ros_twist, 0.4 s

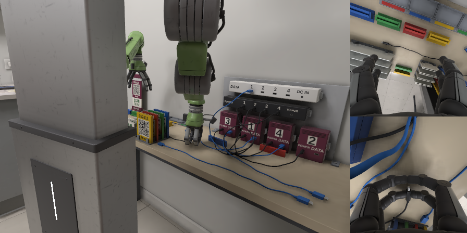R 405 -76 7, 0 2 -100, -99 -16 0, 0, tips 19 -8 128, 18 4 127, -18 10 129, -18 -12 129. L 559 342 208, 2 1 -100, 1 -100 -1, 126, tips 18 74 147, 18 -74 147, -18 -74 147, -18 74 147. Base. Camera -404 -408 367, 85 45 -26, 47 -88 2

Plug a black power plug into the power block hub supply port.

right_twist: {linear: {x: 0.005, y: -0.032, z: -0.018}, angular: {x: 0.01, y: 0.00, z: 0.08}}
right_gripper: {position: 0.000}
right_thumb: {thumb_x: 0.001, thumb_y: -0.009, thumb_z: 0.008}
right_index: {index_x: 0.000, index_y: 0.011, index_z: 0.011}
right_middle: {middle_x: 0.000, middle_y: 0.010, middle_z: 0.009}
right_ring: {ring_x: 0.000, ring_y: -0.009, ring_z: 0.009}
left_twist: {linear: {x: 0.001, y: 0.000, z: -0.001}, angular: {x: 0.00, y: 0.00, z: 0.00}}
left_gripper: {position: 0.126}
left_thumb: {thumb_x: 0.000, thumb_y: 0.000, thumb_z: 0.000}
left_index: {index_x: 0.000, index_y: 0.000, index_z: 0.000}
left_middle: {middle_x: 0.000, middle_y: 0.000, middle_z: 0.000}
left_ring: {ring_x: 0.000, ring_y: 0.000, ring_z: 0.000}
cmd_vel: {linear: {x: 0.000, y: 0.000}, angular: {z: 0.000}}
